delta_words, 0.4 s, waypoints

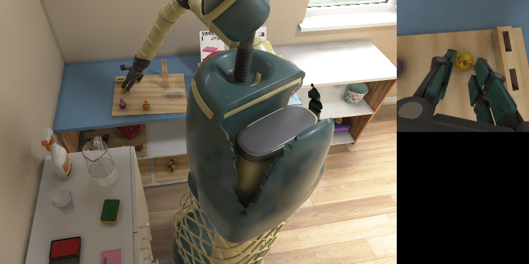R -380 1157 1346, -48 86 15, 29 -1 96, 31. Base. Camera 1230, 2 76 65, 100 -3 0

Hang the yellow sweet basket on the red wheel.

R left 1 down 2 away 1 close 31 B500500500
